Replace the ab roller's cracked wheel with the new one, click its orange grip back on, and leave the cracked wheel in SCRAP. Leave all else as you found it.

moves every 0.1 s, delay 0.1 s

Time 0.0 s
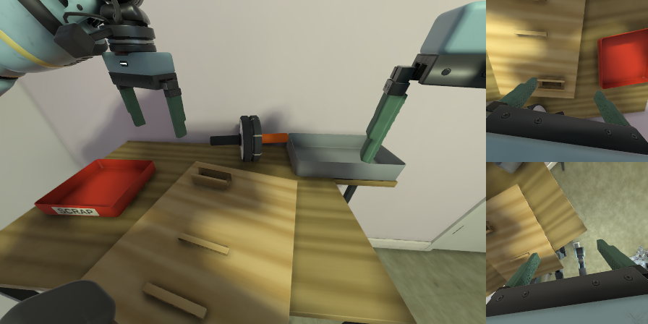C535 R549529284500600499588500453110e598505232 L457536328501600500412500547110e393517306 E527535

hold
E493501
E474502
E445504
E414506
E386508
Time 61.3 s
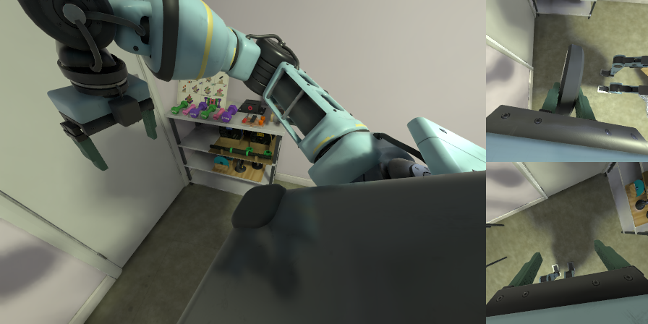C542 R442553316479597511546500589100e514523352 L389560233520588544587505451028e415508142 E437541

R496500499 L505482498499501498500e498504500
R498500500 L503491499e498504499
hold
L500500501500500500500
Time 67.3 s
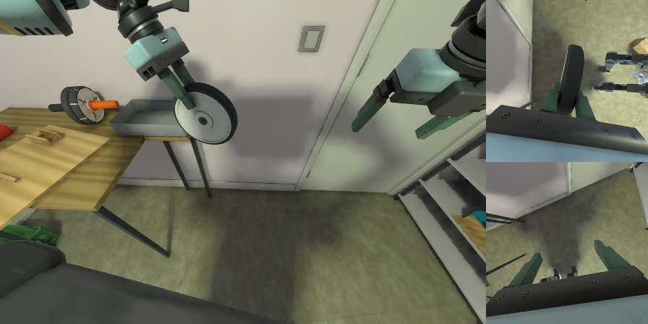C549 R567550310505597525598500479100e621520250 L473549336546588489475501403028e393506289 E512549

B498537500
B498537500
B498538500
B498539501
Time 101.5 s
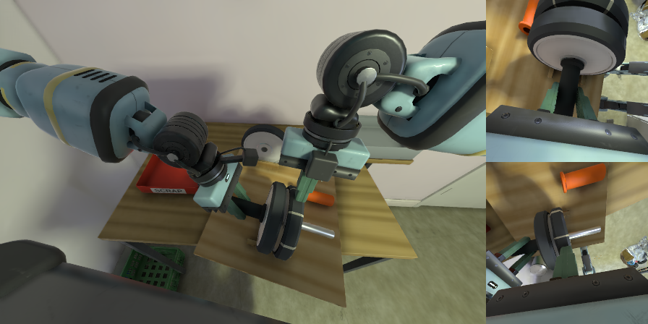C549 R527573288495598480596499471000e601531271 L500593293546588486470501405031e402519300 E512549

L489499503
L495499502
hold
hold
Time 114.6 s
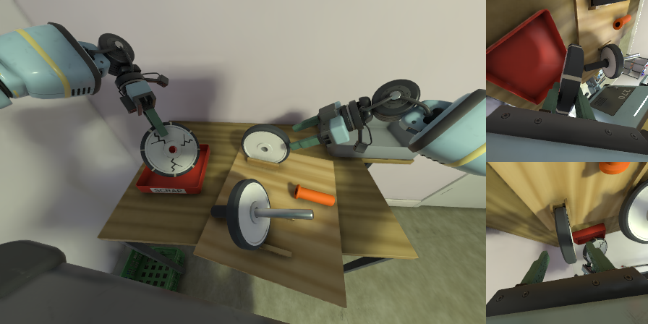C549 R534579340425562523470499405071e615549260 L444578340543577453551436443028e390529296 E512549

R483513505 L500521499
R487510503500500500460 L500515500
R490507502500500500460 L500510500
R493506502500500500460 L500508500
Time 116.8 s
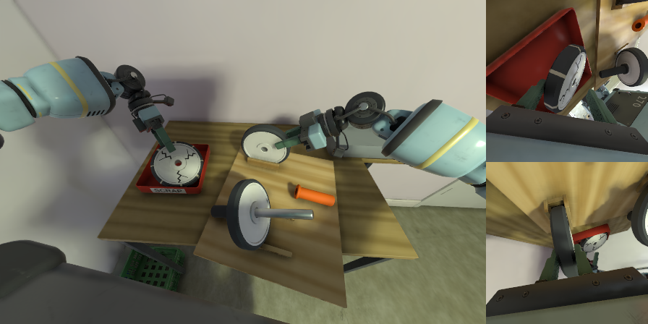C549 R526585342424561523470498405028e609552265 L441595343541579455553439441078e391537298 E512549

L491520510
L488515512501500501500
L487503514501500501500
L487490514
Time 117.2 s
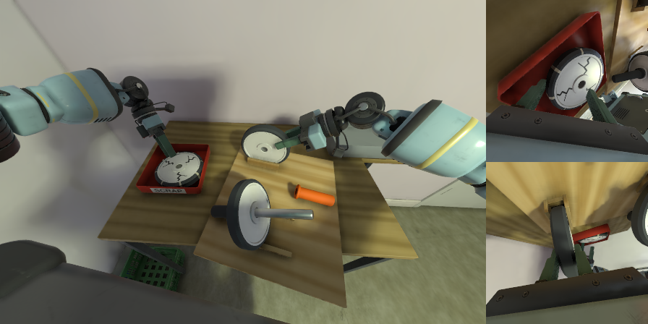C549 R526585342424561523470498405028e609552265 L437604347540581457554442439078e394540300 E512549

L490478512501500500500
L492470509502501499500
L496462505503503497500
L500456501505504493500
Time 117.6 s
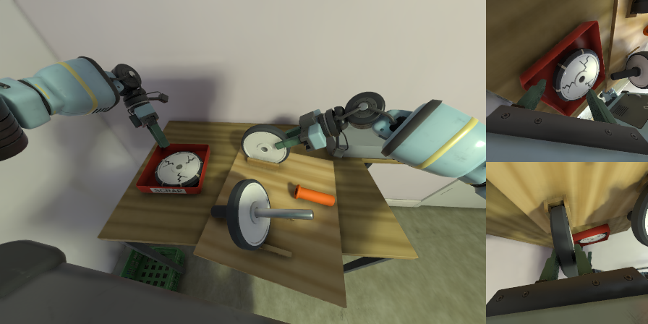C549 R526585342424561523470498405028e609552265 L432594353540582459552443437078e396536301 E512549

L506460494508506490492
L513473485510507488500
Re500500500 L518486479511508487500e472494480
L520495476511508487500
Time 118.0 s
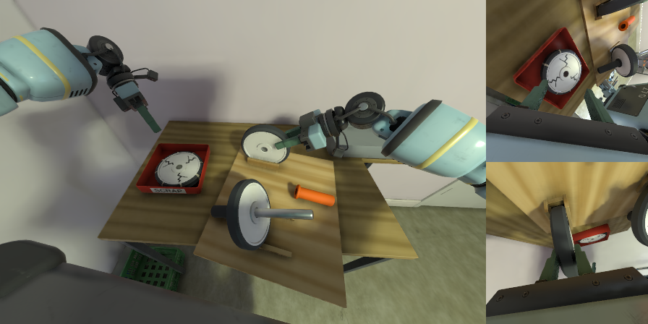C549 R526585342424561523470498405028e609553265 L435580350548580464540444427070e388532296 E512549

L522500475511508487500
L523502474511508487500
L523502473511509486500
L524503473511509486500
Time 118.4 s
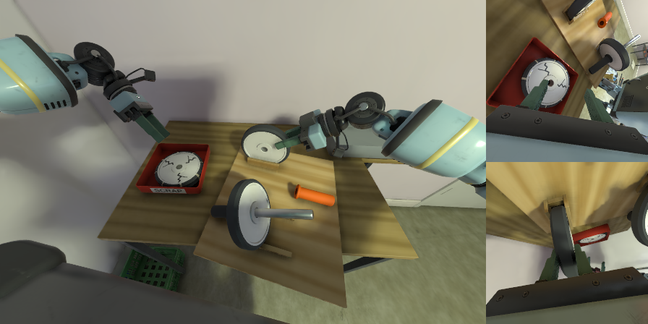C549 R526585342424561523470498405028e609552265 L445579339559576471519452414070e377533287 E512549

L526505472510508486500
L527506470510508487500
L529508469511508487500e491508490
L532510467511508487500e494507493
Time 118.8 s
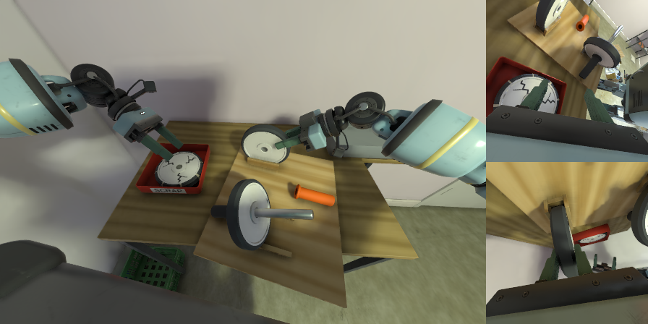C549 R526585342424561523470498405028e609552265 L456581326570567474499465406070e370538281 E512549

Re500497500 L534512466510508487500
L536514464510508486500
L536515465511508487500
L535515465510508488500
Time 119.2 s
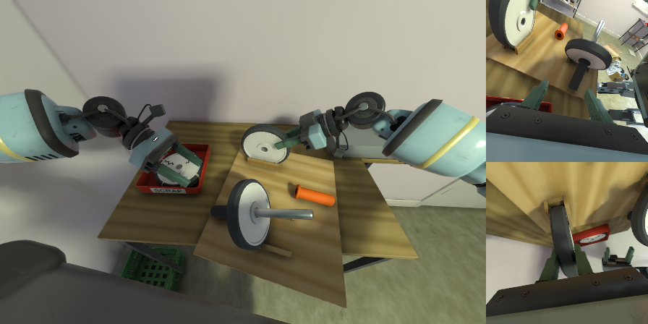C549 R526585342424561523470498405028e609552265 L471586311579556475482483403070e368542278 E512549

L530512471508507489500
L521509479506505492500
L511505488504502496500
L505502495
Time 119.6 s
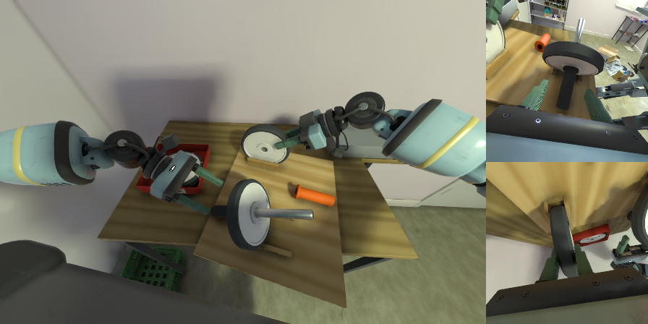C549 R526585342424561523470498405028e609552265 L484591299584547474471499404070e370547280 E512549

hold
hold
hold
L503506499
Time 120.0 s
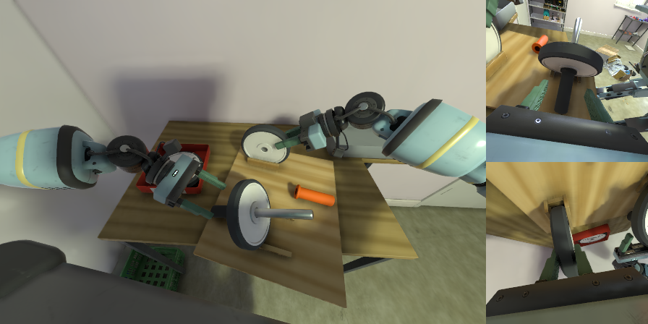C549 R526585342424561523470498405028e609552265 L485592297585546474471501404070e371548281 E512549

L508512498
L512518496500501499500
L513522495
L512519496
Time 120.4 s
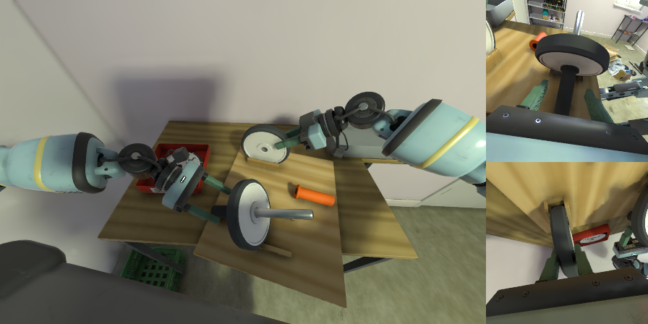C549 R526585342424561523470498405028e609552265 L489598296585546473470501405070e373550283 E512549

L509514497500500500460
L507511498499500501460
L506509498500500500460
L503505499500500500460
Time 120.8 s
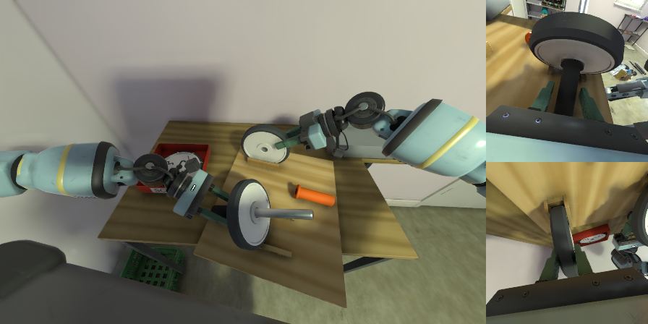C549 R526585342424561523470498405028e609552265 L493604295585546473470500405042e377554287 E512549

L501501499500500500466
L500501500
hold
R499499500 L500499500
R500492500 L500493500500500501500
R500482500500499500500 L500486500501500503500e501482504
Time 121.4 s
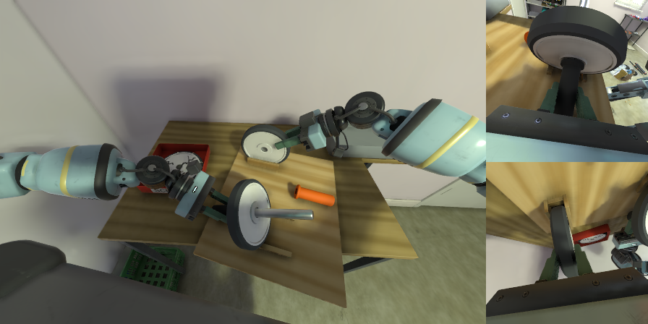C549 R526585342425562522470498405028e609552265 L493604295585546473470500405032e378555287 E512549

R500471500501497499500 L501481500503500508500e505471508
R502465499502494498500 L502481500504500513500e509462511
R508469495503489496500 L501483500504500516500
R515478489504485494500 L500486500505500517500
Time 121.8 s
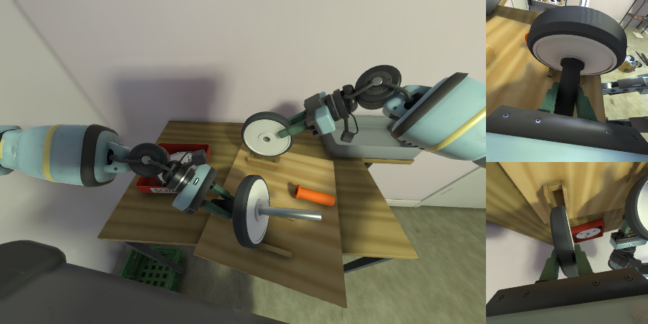C549 R526572342425563518477500403028e609546266 L494597295576560476470500405032e380543290 E512549

R519487485504484493500 L500490500505500517500
R521494483504484492500 L500494501505500516500
R522497482504483492500 L500497501504500513500
R522497482504483493500 L500498500502500509500
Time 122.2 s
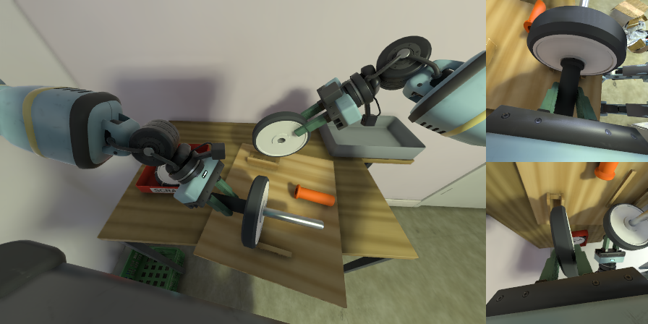C549 R535568335430571504502508400028e609542266 L493594295558580482470500405032e389525295 E512549

R521498481504483493500
R521498481504483492500
R521497481504484492500 L500498500
R520496481504484492500
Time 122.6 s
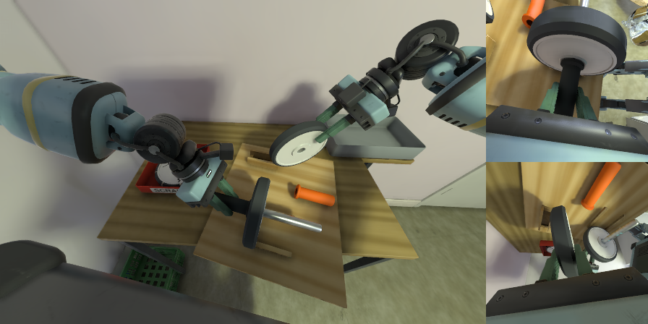C549 R544567327439579492529512405028e612539264 L493594295553583482470499405032e394520296 E512549

R520497481504483493500e505490495
R520497480504483493500 Le499504500
R520497480504484492500
R519498480504483492500
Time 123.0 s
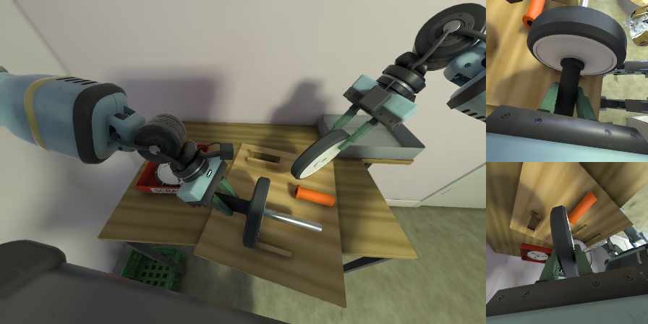C549 R553566318452586483553514416028e614536261 L493594295552583482470499405032e393521296 E512549

R517499479504483493500
R514501477504484493500
R510504475504484492500
R505507472503483492500
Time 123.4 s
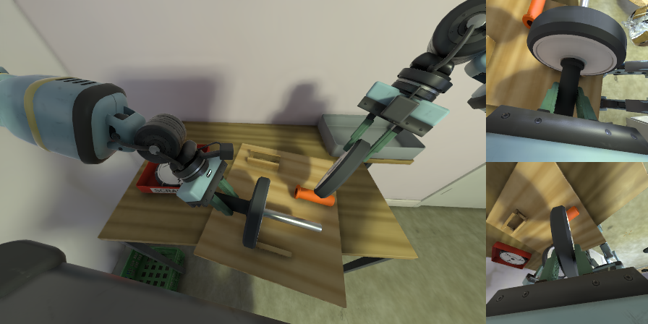C549 R560566309467592479573511433028e618534257 L493594295553583482470499405032e393521296 E512549

R499511470503483492500
R494514468504483493500e506499493
R491516466504484493500e506500493
R489517465504485493500e503500496
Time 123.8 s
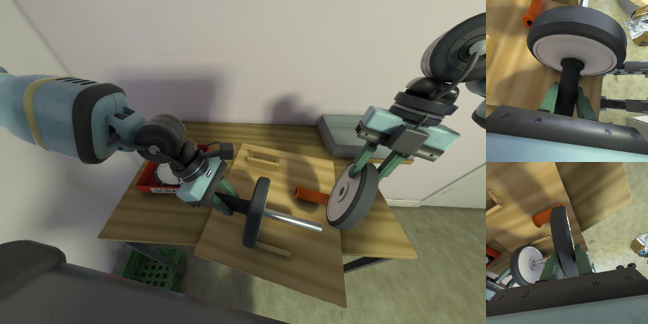C549 R559571295484596478589505455028e621534254 L493594295553583482470499405032e393521296 E512549

R486518464502488495500
R485517467501492497500
R485512478
R486506489500499499500
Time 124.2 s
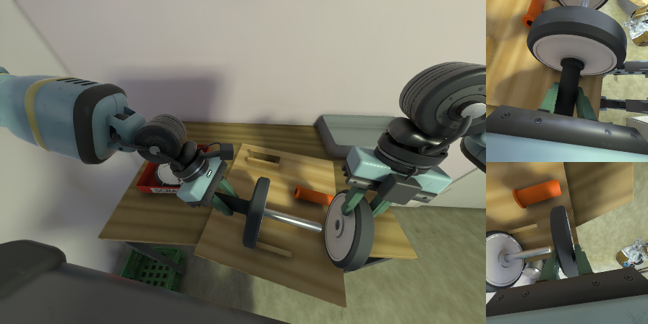C549 R553579281494598480595499470028e622535252 L493594295553583482470499405032e393522296 E512549

R490502497
R493500501
R495499502
R495499501
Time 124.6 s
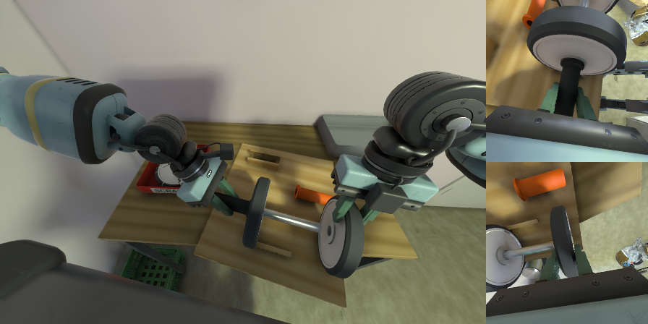C549 R549580279495598480595499470028e620536255 L493594295553583482470499405032e393522296 E512549

hold
hold
hold
R496499501
R492499503500501500500
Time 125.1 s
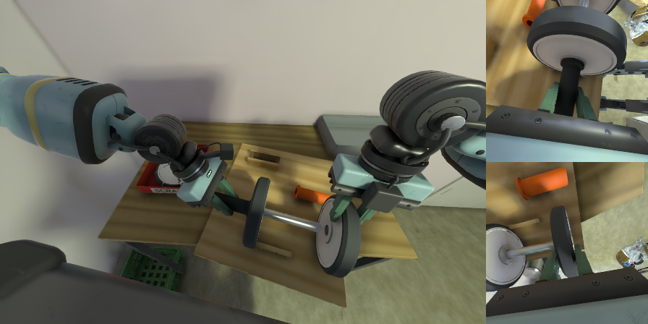C549 R548580280495598480595499470028e619536256 L493594295553583482470499405032e393522296 E512549

R491499503
R492499502
R492500502
R493500502
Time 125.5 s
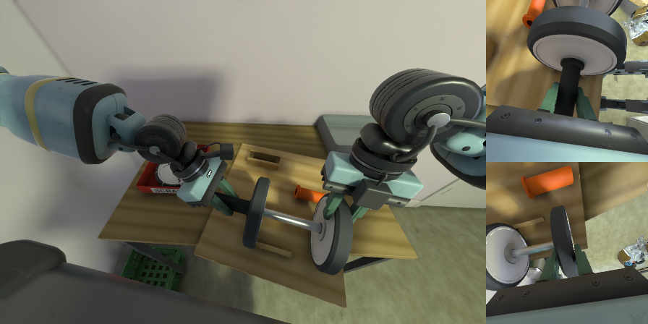C549 R545580281495598480595499469028e617536259 L493594295553583482470499405032e393522296 E512549

R495500501
hold
R500499500
hold
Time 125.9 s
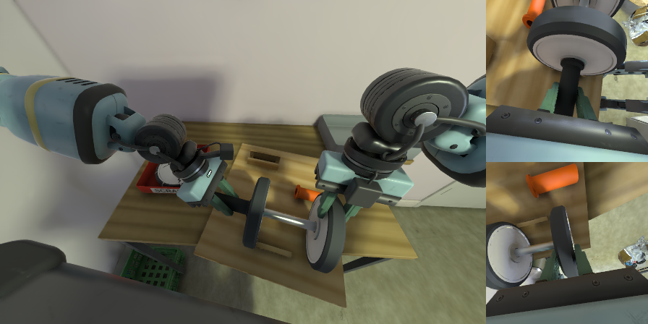C549 R542580281495598480595499469028e615536260 L493594295553583482470499405032e393522296 E512549

hold
R498500501 L501499499
R495500501 L502499499
R492500502e494495505 L504499498
R490500503 L505499498
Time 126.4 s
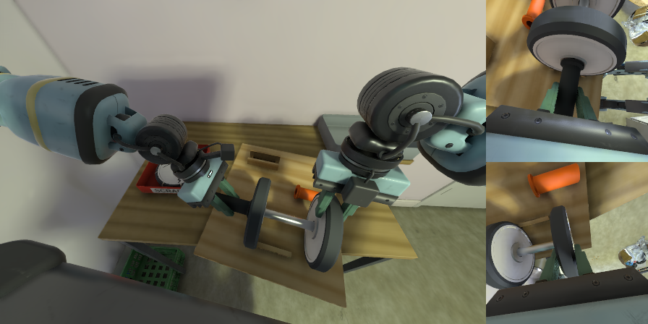C549 R541580282495598480595499469028e614536261 L494594295553583482470499405032e394521297 E512549

R487499504 L506499498
R486500504 L506499498
R486501504 L506500497
R486502504 L506501497
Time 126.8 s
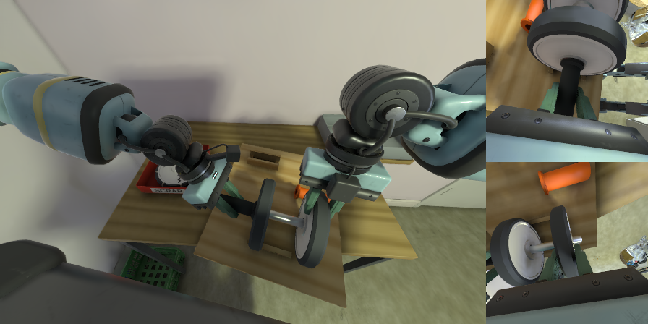C549 R536580284495598480595499469028e610534265 L497594294553583482470499405032e396521298 E512549

R487503504 L506501497500500499500
R488503503500499501500 L505501498
R490502503 L505501498
R492501502 L504501498
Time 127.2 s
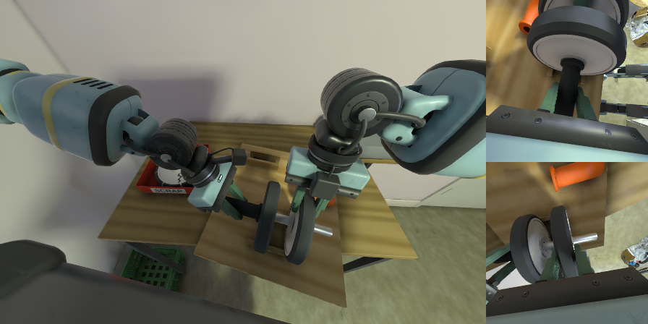C549 R530582285494598480595499470028e606535268 L499595293553583483470499405032e399520299 E512549

R495500502
R497500501 L501500499
hold
hold
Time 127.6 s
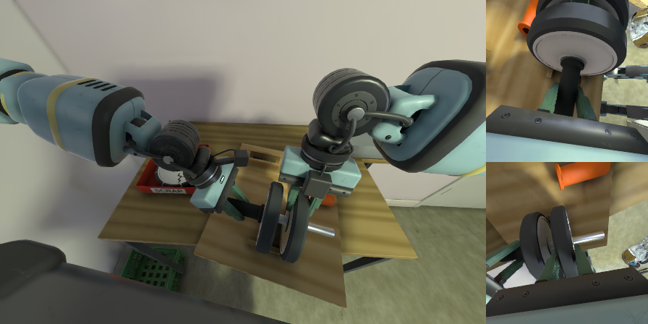C549 R528582286494598480595499470028e603535270 L500596293553583483470499405032e400520300 E512549

hold
R500501500500500500512
hold
hold
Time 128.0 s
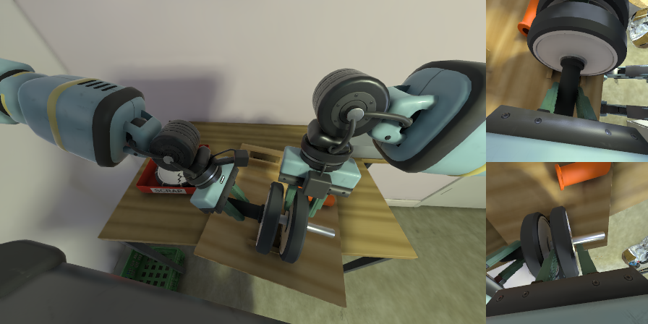C549 R528582286494598480595499470040e603535270 L500596293553583483470499405032e400520300 E512549

hold
R500495501
R500486503
R502476505500501500531
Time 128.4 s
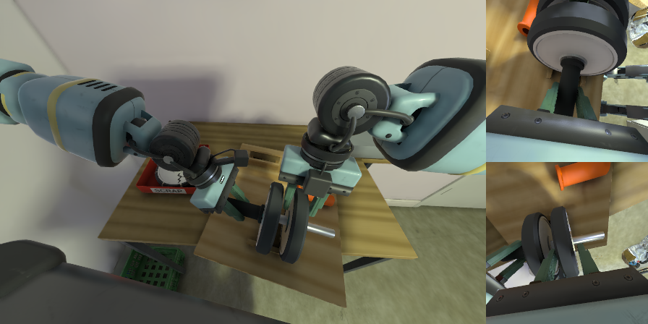C549 R528580286494598480595499470040e603535270 L500596293553583483470499405032e400520300 E512549

R506468508500503501500e502482496
R511471510499508503500
R515485511497513505500
R518497511496516506500
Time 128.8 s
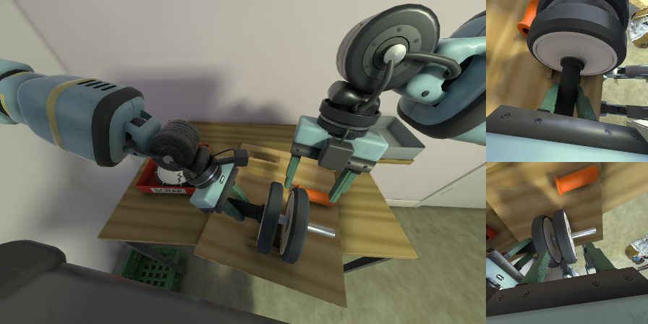C549 R531568290490597479592502462071e605529268 L500595293553583483470499405032e400520300 E512549

R519501511496517507500
R519501511497517507500
R518501511497517507500
R518501511497516506500
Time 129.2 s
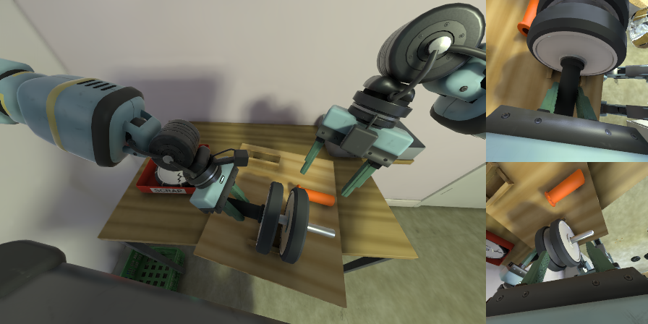C549 R540569295474594479579508439071e613533262 L500595293553583483470499405032e400520300 E512549

R517503510497516506500
R515506509496517507500e516508484
R513509508497517507500e515508484
R511511507497517506500e513509485
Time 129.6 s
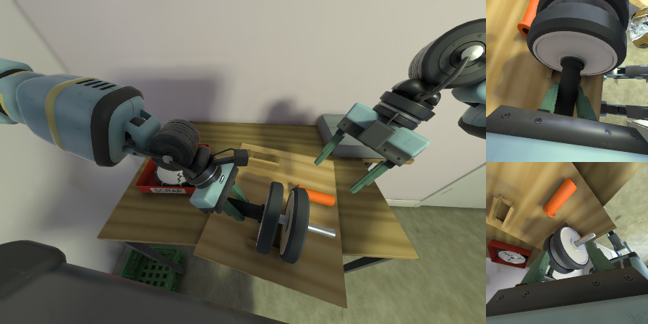C549 R547570299460590482560511421071e620536255 L500595292553583483470499405032e400520300 E512549

R508513506497517506500e512510485
R507516505497517507500
R507519504497516507500
R506519504497516507500
